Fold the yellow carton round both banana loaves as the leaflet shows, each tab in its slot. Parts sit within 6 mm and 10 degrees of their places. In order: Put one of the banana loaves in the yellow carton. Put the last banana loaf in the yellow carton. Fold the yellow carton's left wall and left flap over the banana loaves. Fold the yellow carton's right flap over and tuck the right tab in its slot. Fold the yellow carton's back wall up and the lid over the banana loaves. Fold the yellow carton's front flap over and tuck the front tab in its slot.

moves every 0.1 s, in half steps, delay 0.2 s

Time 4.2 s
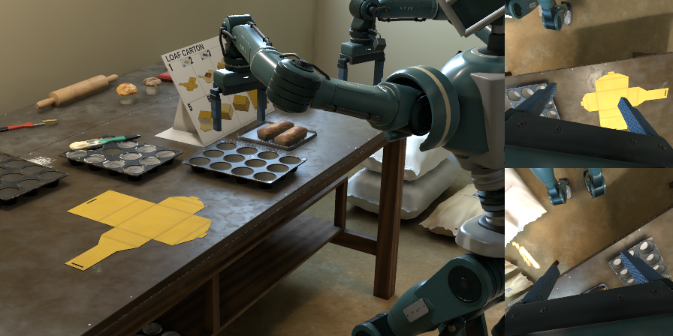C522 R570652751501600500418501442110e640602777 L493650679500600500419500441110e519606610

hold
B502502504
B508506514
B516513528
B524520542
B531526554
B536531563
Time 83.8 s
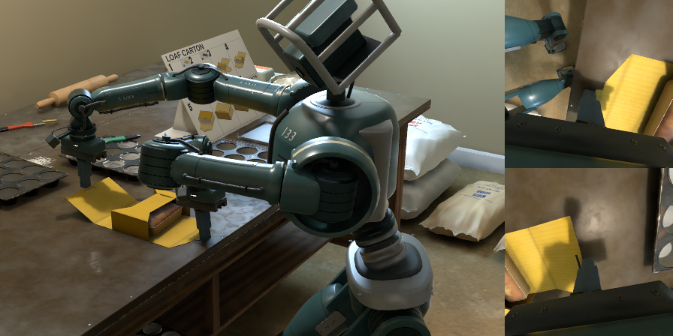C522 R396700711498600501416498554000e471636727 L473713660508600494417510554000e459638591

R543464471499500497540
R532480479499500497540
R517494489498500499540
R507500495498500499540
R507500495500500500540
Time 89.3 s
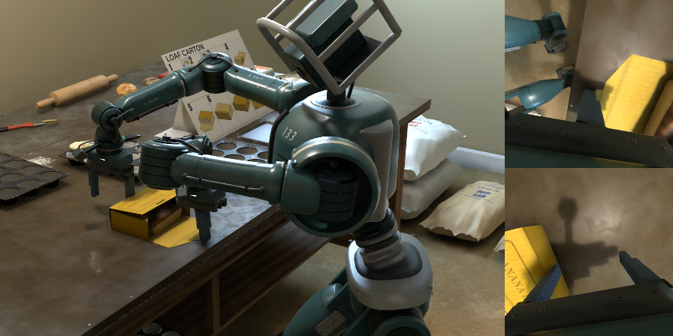C522 R414707699500600500416500554104e477635736 L473713660508600494417509554000e459638591

L487504507492500486500
L486504508491498484500
L484504509492498486500
L484504509496500491500
hold
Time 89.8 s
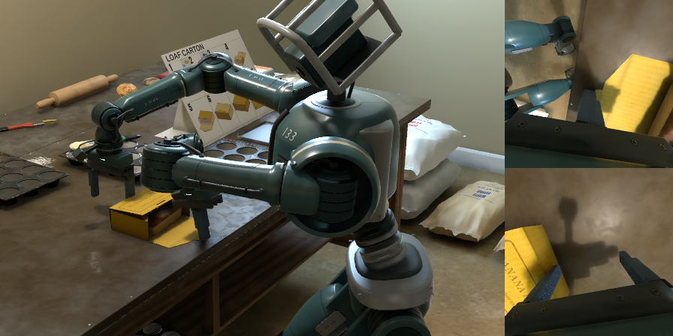C522 R414707699500600500416500554104e477635736 L472713660519597487418523553000e459641594

hold
hold
L491502504
L491498504
L491496504
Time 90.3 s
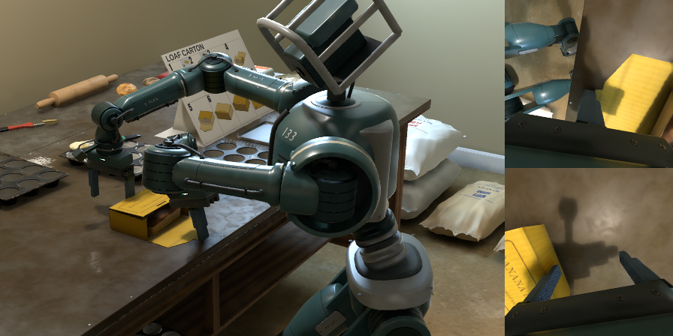C522 R414707699500600500416500554104e477635736 L472713661522597486419526552000e459642595

L490494506
L490492506503500504500
R499510502 L487492507503500506500
L487492507507498513500e499480493
L485494507511498517500e499478490
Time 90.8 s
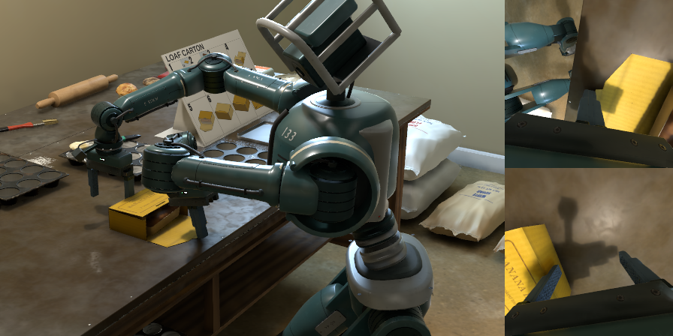C522 R413707699499600500416499555103e477635736 L471712661520597487419524553000e459641595

L487498507513500518500e499478490
L487504507511500517500
L487508507508500511500
L487510507
L490508506
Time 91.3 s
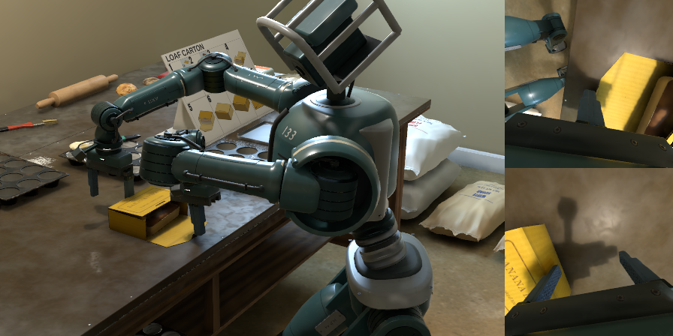C522 R413707699499600500416500555103e477635736 L469711662508600495416509554000e459637593

L491508504
L492508502
L492506502
L491506504
hold
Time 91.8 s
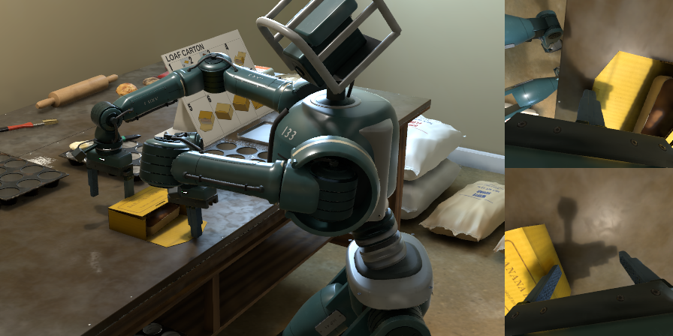C522 R413707699499600500416499555103e477635736 L468712663508600495417509554000e459638593

L495498502
L501490498
L508484493
L517484489
L518494487
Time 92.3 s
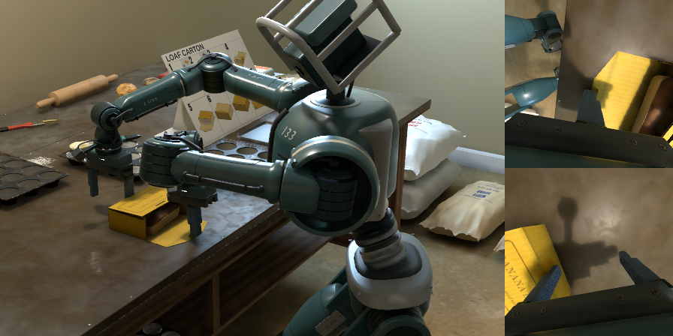C522 R413707699500600500416500555104e477635736 L468711663507600495416509554000e459637593

L517506489
L510518494
L503524499
L491518504
L485506507
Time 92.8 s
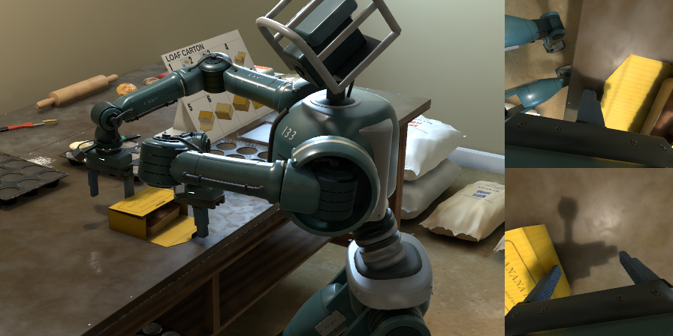C522 R413707699500600500416500555104e477635736 L472713661507600495416509554000e459638591

L484504509
hold
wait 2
L494504503
L490504506
hold
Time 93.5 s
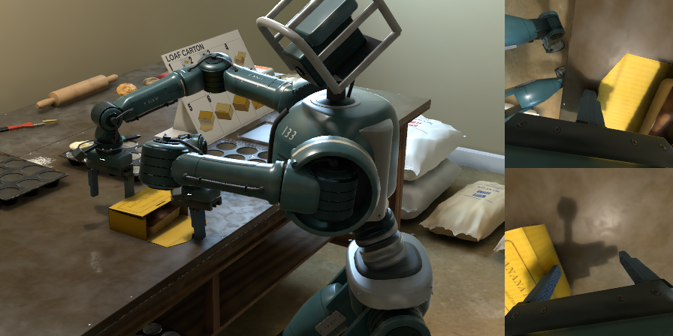C522 R414707699499600500416500554104e477635736 L470713662508600495416509554000e459639592

hold
hold
L496498503
L496494503
L495486504
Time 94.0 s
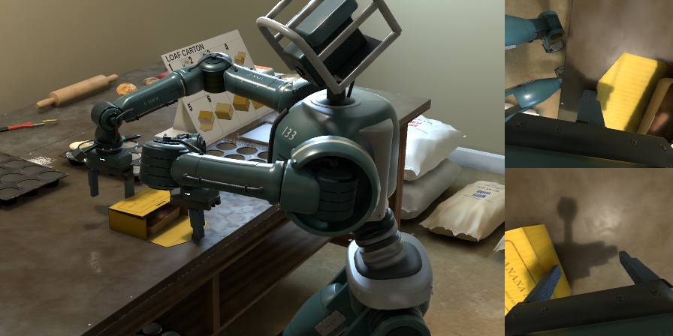C522 R414707699500600500416500554104e477635736 L469713662508600495416509554000e459639592

L494482503e502484501
L493476505
L490472506
L486468508
L483466511
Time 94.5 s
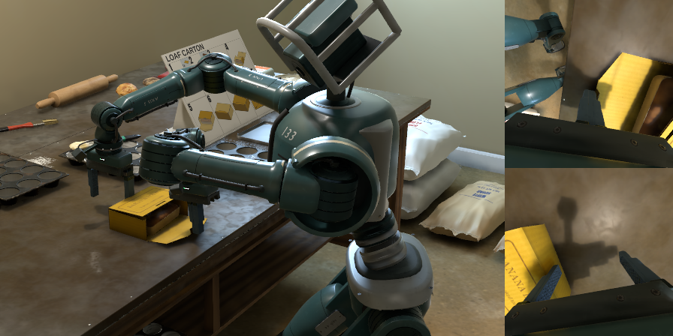C522 R414707699500600500416500554104e477635736 L469708663508600495416509554000e459636592

L476464514
L472464519
L465468522
L461472526
L455478528
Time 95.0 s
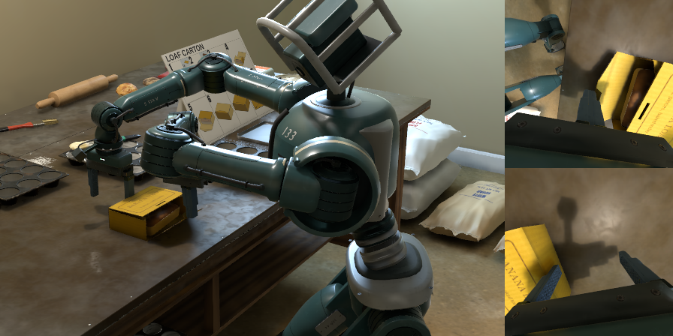C522 R414707699499600500416499554103e477635736 L464699666508600494416510554000e460633594

L455486528
L455492528e510498528
L461492526
L467496523
L475500516
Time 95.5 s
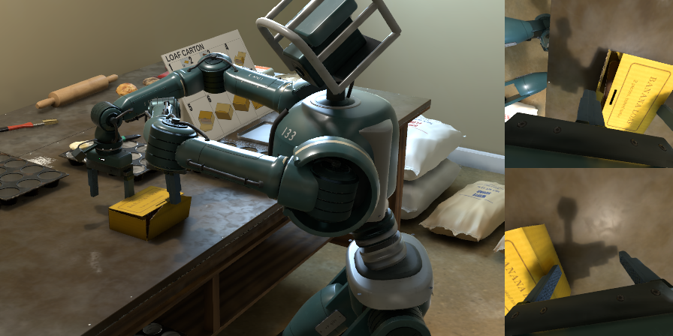C522 R413707699500600500416500555104e477635736 L454694672507600495416509554000e462632601

L486502508
hold
hold
hold
R498510504 L493506505
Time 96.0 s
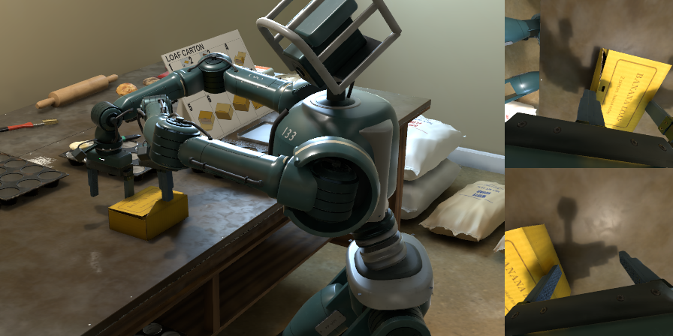C522 R413707699499600500416500554103e477635736 L451694674508600495416509554000e463633604

R495510504 L490510506
R493510505 L489512508
R492510507 L490512506
L493512505
R496508503 L494510503
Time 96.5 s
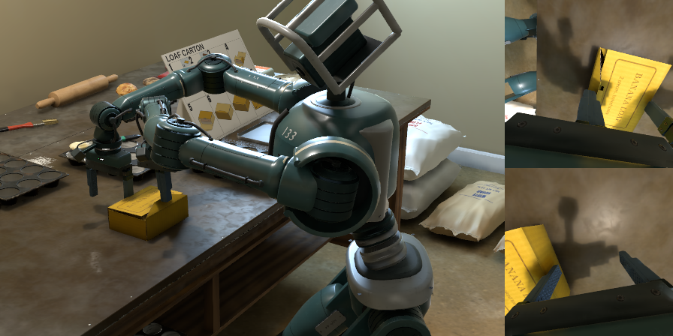C522 R413707700500600500416500554104e477635736 L450695675508600495416509554000e463634605

hold
hold
hold
L497506501
L497508501
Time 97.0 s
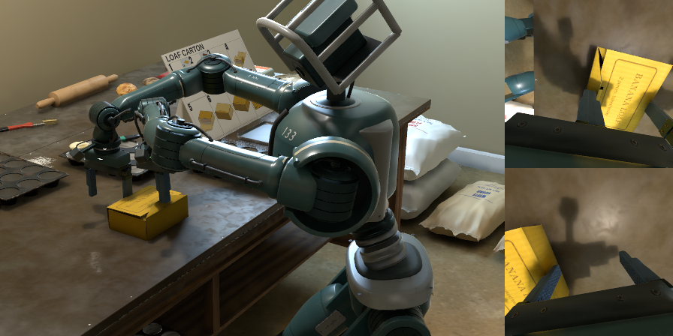C522 R412707700500600500416500554104e476635736 L449696675507600495416509554000e464635605

L496510503
R499508502
R500508500 L497510501
R503508499 L497510501
L497510501
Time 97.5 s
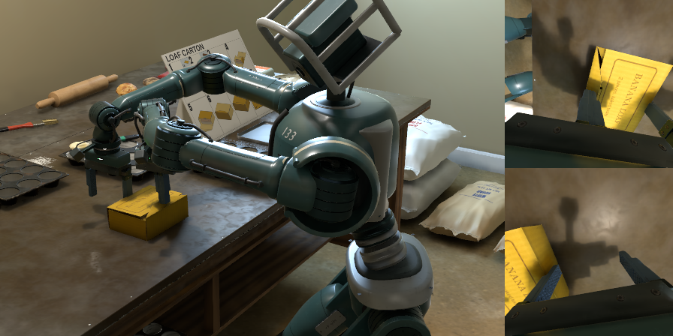C522 R412707700500600500416500554104e476635736 L449697676507600495416509554000e464635606

R503508499 L497510501
L497510501
L498510499
L500510500497500496500
L500510500497500494500
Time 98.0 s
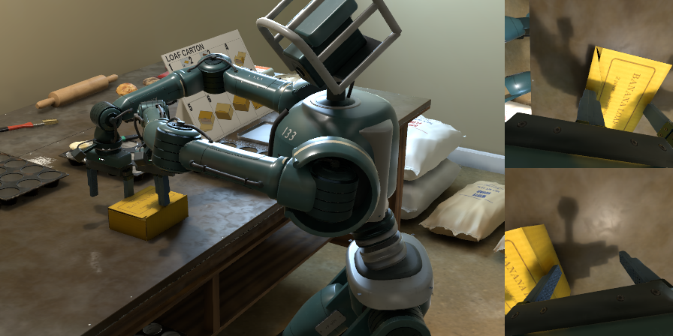C522 R413707699500600500416500554104e477635736 L448698676507600495416509554000e464636606

L500510500
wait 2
L497504501
L497500501501500503500
L497498501502500505500
L497496501
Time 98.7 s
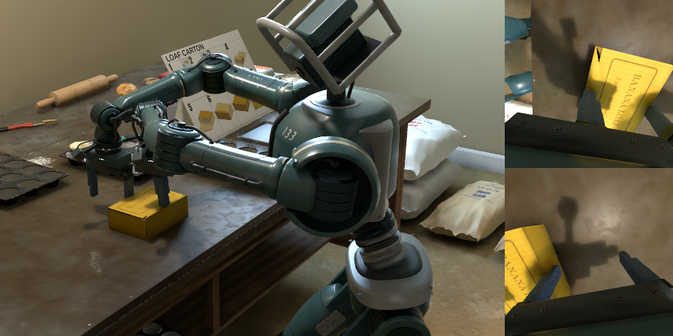C522 R413707699500600500416500554104e477635736 L448698676510599494417512554000e464637607

L500494500502500501500
L500494500
hold
hold
hold
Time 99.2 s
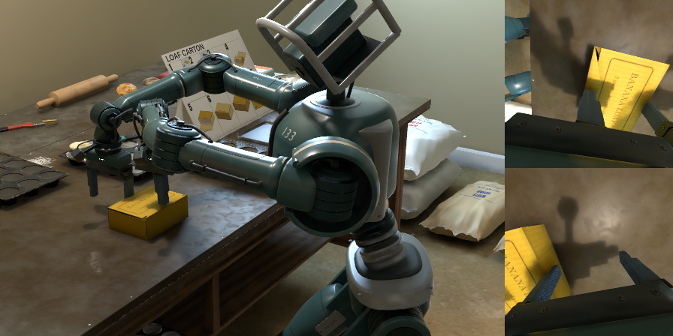C522 R413707699500600500416500554104e477635736 L448697676507600495416509554000e464636606

R495496504 L499484502500500500540
R492482507 L500466500501500503540
R483468511 L505446498504500509540e501458482
R480458512 L510438494508500514540e498448467
R484444509 L507436495508500511540e501452473
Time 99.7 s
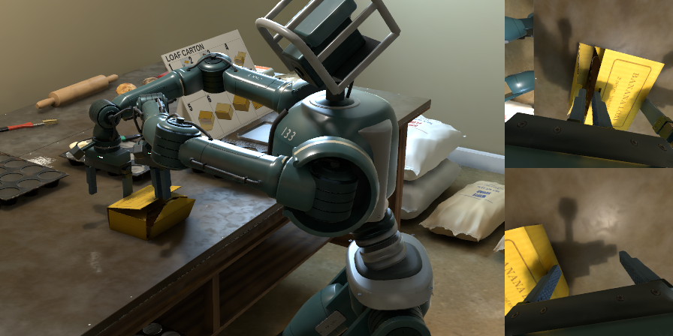C522 R411704701499600500416499554104e477634736 L448691676505600496416506554022e464631605

R490432506 L502442496504500505540
R496428503 L500464500500500500540
R499434502 L500488500500500500540
R500458500 L502500501500500500540
R500484500 L500500500500500500537
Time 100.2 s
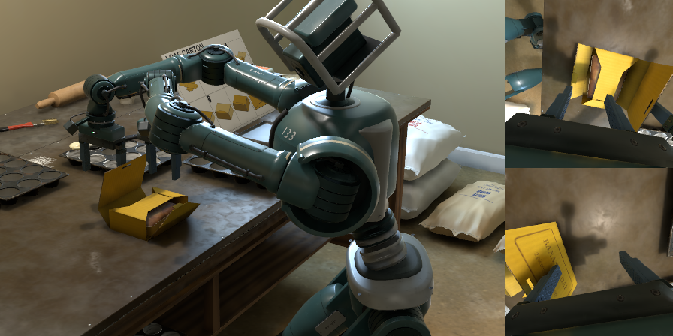C522 R409687702499600501416499554104e477628735 L449679675500600500416500554067e464624601

hold
hold
hold
hold
R496504503 L514504492500500500460
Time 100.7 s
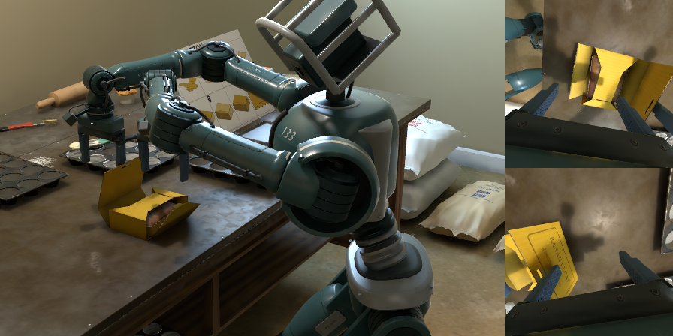C522 R409685702499600501416499554104e477627734 L449679675500600500416500554104e464624601

R493508505 L528506481500500500460
R489514508 L539506474499500497460
R486522508 L543508471497500496460
R486530508 L546518470497500496460
R486536508 L546526470497500496460
